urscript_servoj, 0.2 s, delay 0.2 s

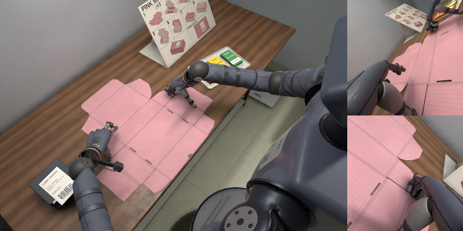R joints 30 29 -39 99 25 -83 38, 544 -176 785, -17 0 -99, 99 1 -17, 96, tips 17 -30 115, 23 81 105, 4 84 111, -13 79 106, -32 69 91. L joints 40 41 -49 79 99 -40 -54, 610 163 813, 21 -31 -93, -50 78 -37, 96, tips 15 12 123, 23 -106 124, 6 -106 125, -10 -40 66, -21 -39 60. Torso joints 678. Base. Camera 136 355 1648, 36 -43 -83, -78 -63 -2
servoj([0.5265, 0.5091, -0.6745, 1.7338, 0.4284, -1.4461, 0.6630]) # right
rq_move(0) # right
set_thumb([0.017, -0.030, 0.115]) # right
set_index([0.023, 0.081, 0.105]) # right
set_middle([0.004, 0.084, 0.111]) # right
set_ring([-0.013, 0.079, 0.106]) # right
set_little([-0.032, 0.069, 0.091]) # right
servoj([0.6999, 0.7226, -0.8600, 1.3788, 1.7280, -0.7003, -0.9508]) # left
rq_move(0) # left
set_thumb([0.015, 0.012, 0.123]) # left
set_index([0.023, -0.106, 0.124]) # left
set_middle([0.006, -0.106, 0.125]) # left
set_ring([-0.010, -0.040, 0.066]) # left
set_little([-0.021, -0.039, 0.060]) # left
set_torso([0.678])
set_base([0.000, 0.000, 0.0000])

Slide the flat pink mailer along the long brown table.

servoj([0.4137, 0.5982, -0.6714, 1.9348, 0.4196, -1.4903, 0.7429]) # right
set_thumb([0.017, -0.032, 0.114]) # right
set_ring([-0.013, 0.079, 0.105]) # right
servoj([0.6522, 0.7987, -0.8786, 1.5330, 1.7553, -0.8066, -1.0032]) # left
set_thumb([0.019, 0.013, 0.123]) # left
set_base([0.000, 0.000, -0.0005])
